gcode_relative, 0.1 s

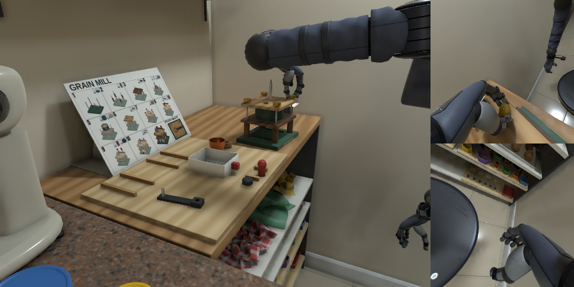R 96 -290 488, -37 0 -93, 93 0 -37, 60, tips 15 9 125, 21 84 126, 4 85 125, -12 85 122, -28 87 109. L 530 -12 1069, 0 1 -100, 14 99 1, 25, tips 17 -26 124, 23 -66 125, 6 -67 125, -10 -42 56, -22 -41 51. Camera -156 956 1308, 71 -61 -35, -65 -76 -1

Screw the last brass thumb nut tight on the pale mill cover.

T1 G91 G1 X0.0 Y0.0 Z0.0 A0.0 B0.0 C0.0 S60.1
T2 G91 G1 X0.0 Y-0.1 Z0.0 A0.0 B0.0 C8.9 S25.4
